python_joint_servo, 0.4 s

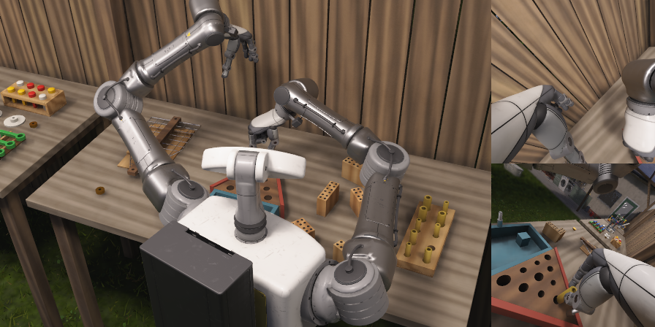R joints 98 3 -58 70 109 -72 -35, 502 313 117, -1 1 -100, -50 86 1, 3, tips 16 37 134, 17 63 135, 7 49 68, -11 46 60. L joints 77 90 -28 112 94 -99 43, 545 417 358, 0 0 -100, -100 0 0, 104, tips 9 10 133, 25 -112 135, 6 -113 135, -11 -113 131. Torso joints 581. Base. Camera -670 -598 1188, 62 51 -60, 62 -79 -4
right.servo_j([1.706, 0.052, -1.016, 1.218, 1.908, -1.254, -0.619])
right.gripper.move(0.003)
right.move_thumb(0.016, 0.037, 0.134)
right.move_index(0.017, 0.063, 0.135)
right.move_middle(0.007, 0.049, 0.068)
right.move_ring(-0.011, 0.046, 0.060)
left.servo_j([1.337, 1.574, -0.483, 1.948, 1.632, -1.722, 0.747])
left.gripper.move(0.104)
left.move_thumb(0.009, 0.010, 0.133)
left.move_index(0.025, -0.112, 0.135)
left.move_middle(0.006, -0.113, 0.135)
left.move_ring(-0.011, -0.113, 0.131)
torso.move(0.581)
base.move(0.000, 0.000, 0.000)

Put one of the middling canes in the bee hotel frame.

right.servo_j([1.682, 0.058, -1.033, 1.256, 1.885, -1.231, -0.605])
right.gripper.move(0.000)
right.move_thumb(0.020, 0.070, 0.118)
right.move_index(0.024, 0.031, 0.119)
